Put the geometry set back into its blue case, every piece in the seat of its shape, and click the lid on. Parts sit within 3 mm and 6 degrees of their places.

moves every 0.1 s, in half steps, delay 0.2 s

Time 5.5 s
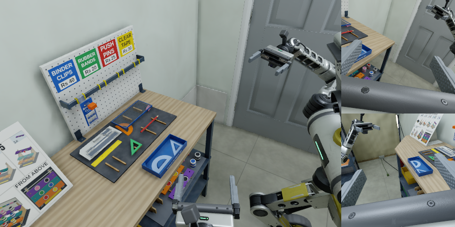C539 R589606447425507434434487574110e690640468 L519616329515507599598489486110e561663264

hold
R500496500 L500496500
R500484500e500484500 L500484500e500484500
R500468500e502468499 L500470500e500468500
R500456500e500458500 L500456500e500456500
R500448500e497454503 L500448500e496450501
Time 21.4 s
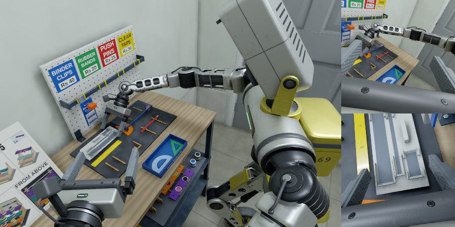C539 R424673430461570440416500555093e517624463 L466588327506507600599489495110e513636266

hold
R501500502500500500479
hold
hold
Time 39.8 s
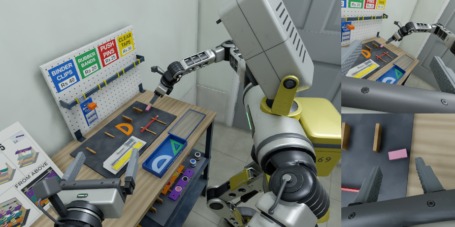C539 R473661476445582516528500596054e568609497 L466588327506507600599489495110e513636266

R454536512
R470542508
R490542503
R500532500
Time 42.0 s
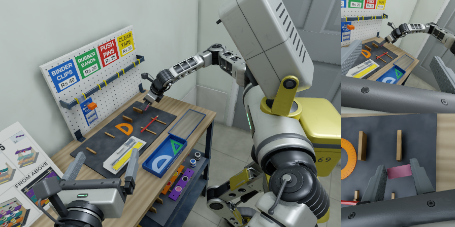C539 R461663464446582520536500593038e553611493 L466588327506507600599489495110e513636266

R489492396500512500500e417504451
R487494397500512500500e417504443
R488498398500512500500e421506437
R490498398500512500500e422500427
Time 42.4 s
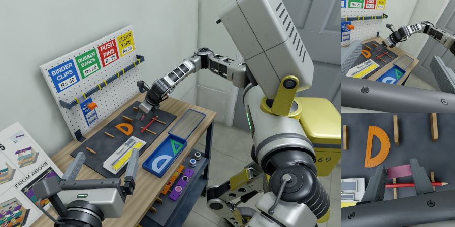C539 R459660442448582525544500590038e536612485 L466588327506507600599489495110e513636266

R490498398500512500500e429504423
R489498403500510500500e437502421
R492500424500508500500e455502436
R495500447500506500500e470506451
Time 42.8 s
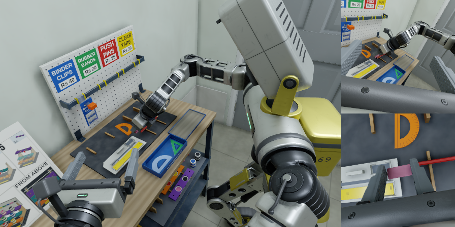C539 R457660420451582530552500586038e519612470 L466588327506507600599489495110e513636266

R499498473e486504476
R500500491
hold
hold
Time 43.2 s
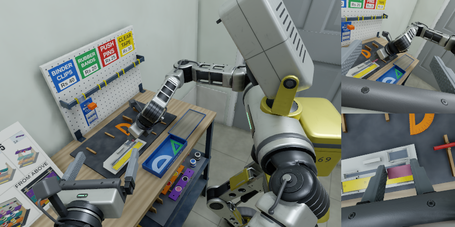C539 R456660410452582532555500584038e512613459 L466588327506507600599489495110e513636266

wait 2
R484510509
R470522519
R461534524
R461538524
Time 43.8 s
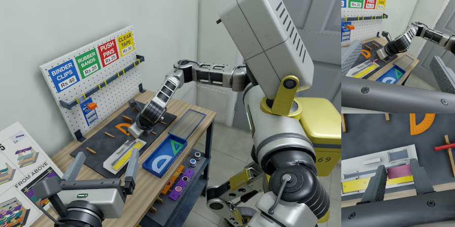C539 R455660411452582532555500584038e512613459 L466588327506507600599489495110e513636266

R474536515
R491530505
R500520500
R500510500500500500510
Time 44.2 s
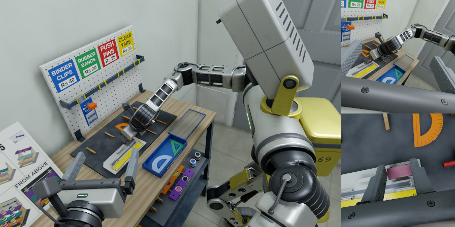C539 R447668416452582532555500584038e513617459 L466588327506507600599489495110e513636266

R500506500500500500507
hold
hold
hold
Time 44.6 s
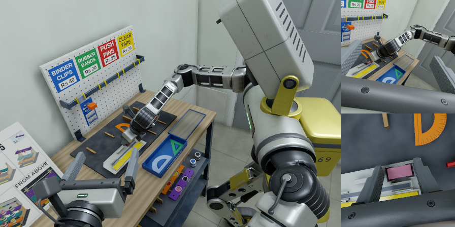C539 R447671416452582531555500584048e513618459 L466588327506507600599489495110e513636266

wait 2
R500480500
R498462505500502500493
R489452525499506498500
R478456547497510495483
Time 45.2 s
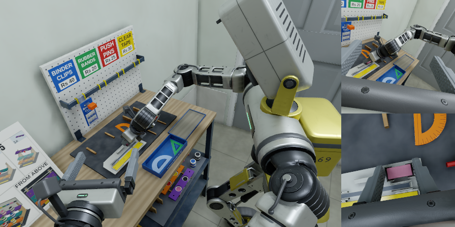C539 R447670416452582532555500584045e513618459 L466588327506507600599489495110e513636266

R469468571494514494500
R466480581494516494496
R470490570497514495500
R478492547498510497500
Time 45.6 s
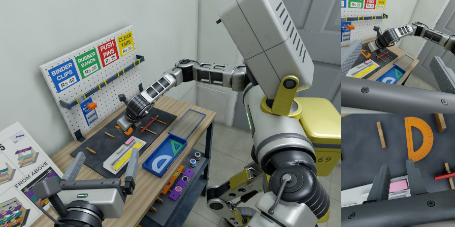C539 R443661425456584533560500580026e514613462 L466588327506507600599489495110e513636266

R489496522
R498498508
R500500500500500500500
hold
